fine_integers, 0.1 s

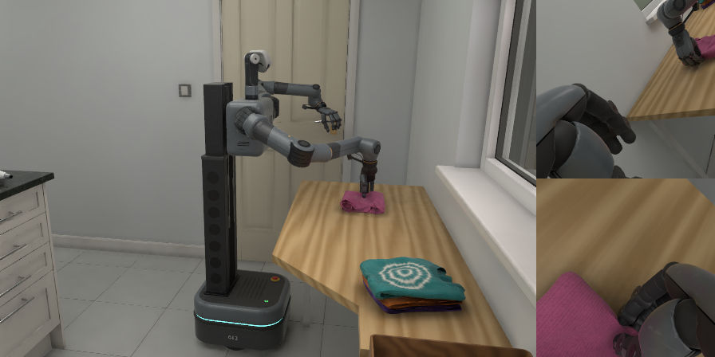R 584 -109 19, 1 -45 -90, 0 90 -45, 0, tips 17 43 120, 25 58 124, 6 59 124, -13 55 121. L 391 454 227, 25 -23 -94, -69 64 -34, 35, tips 16 -21 124, 26 -73 125, 6 -73 125, -15 -73 121. Base. Camera 551 -2085 614, -19 95 -26, 98 20 0
58407,-10914,1878,-93,30451,-7153,0,1747,4325,11964,2455,5838,12374,560,5938,12352,-1331,5531,12118,39080,45350,22743,-11845,27153,-4687,3523,1641,-2113,12364,2591,-7306,12474,560,-7266,12454,-1494,-7332,12091,0,0,0

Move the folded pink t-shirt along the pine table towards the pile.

58414,-11204,1695,-90,30463,-7214,0,2244,7133,10397,2254,3541,11398,560,4842,11944,-1333,5352,12117,39138,45323,22739,-11847,27159,-4677,3521,1651,-2117,12366,2567,-7256,12469,560,-7223,12450,-1484,-7315,12087,0,0,-4
